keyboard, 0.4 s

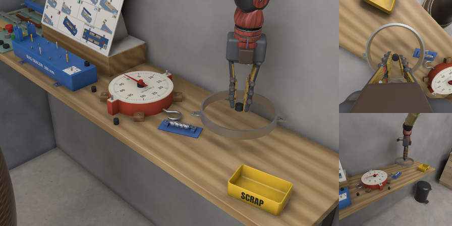R 181 594 967, -1 100 0, -99 -1 12, 20. Camera 723, 0 55 84, 100 0 0

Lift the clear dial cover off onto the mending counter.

> d29 f55 s23 e7 x20
